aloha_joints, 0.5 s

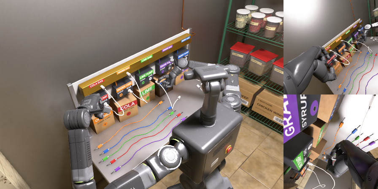R joints 85 62 -83 89 129 -59 117, 534 -203 214, 24 97 -3, 2 -4 -100, 3, tips 17 33 107, 18 58 108, 6 45 63, -10 43 56, -22 42 51. L joints 114 87 -62 110 124 -74 8, 340 309 458, 21 -43 -88, -78 47 -41, 18, tips 17 -24 106, 17 -70 108, 6 -44 74, -10 -40 66, -22 -40 59. Torso joints 309. Base. Camera -322 581 1103, 61 -46 -64, -64 -77 -6
[1.990, 1.522, -1.076, 1.923, 2.163, -1.288, 0.135, 0.19, 0.017, -0.024, 0.106, 0.017, -0.070, 0.108, 0.006, -0.044, 0.074, -0.010, -0.040, 0.066, -0.022, -0.040, 0.059, 1.482, 1.079, -1.451, 1.545, 2.259, -1.035, 2.050, 0.03, 0.017, 0.033, 0.107, 0.018, 0.058, 0.108, 0.006, 0.045, 0.063, -0.010, 0.043, 0.056, -0.022, 0.042, 0.051, 0.309, 0.000, 0.000, 0.000]

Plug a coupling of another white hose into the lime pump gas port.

[1.990, 1.522, -1.076, 1.922, 2.163, -1.288, 0.134, 0.19, 0.016, -0.024, 0.106, 0.017, -0.070, 0.108, 0.006, -0.044, 0.074, -0.010, -0.040, 0.066, -0.022, -0.040, 0.059, 1.491, 1.040, -1.453, 1.486, 2.258, -1.064, 2.066, 0.00, 0.018, 0.038, 0.103, 0.019, 0.050, 0.105, 0.006, 0.045, 0.063, -0.010, 0.043, 0.056, -0.022, 0.042, 0.051, 0.309, 0.000, 0.000, 0.000]
